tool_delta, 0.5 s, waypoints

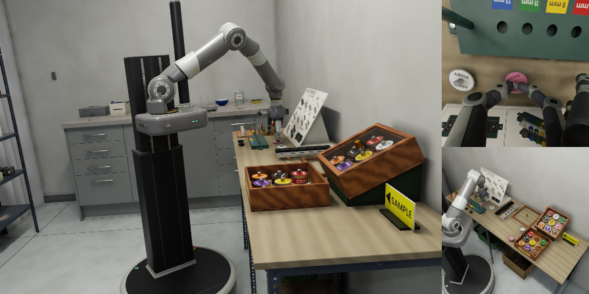R 275 407 1860, 0 100 0, 0 0 100, 7, tips 0 -16 175, 30 119 162, 0 15 177, -30 120 161. Base. Camera 439, -2 23 97, 100 8 0

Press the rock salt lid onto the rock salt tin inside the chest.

R500499481500500500493t500526486i500485510m500459475r500485511 B500500500
